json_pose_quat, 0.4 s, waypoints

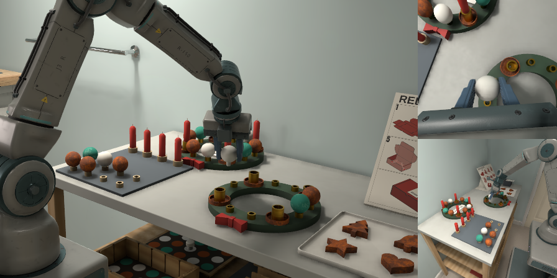R 567 -149 103, 37 14 -92, 37 -93 1, 42. Base. Camera -449 -787 491, 79 55 -28, 58 -82 3
{"arm": {"position": [0.567, -0.149, 0.103], "rotation": [0.034, -0.962, -0.183, -0.199], "gripper": 0.042}, "base": [0.000, 0.000, 0.000]}

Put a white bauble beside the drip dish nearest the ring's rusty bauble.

{"arm": {"position": [0.628, -0.257, 0.089], "rotation": [0.017, -0.972, -0.119, -0.200], "gripper": 0.038}}
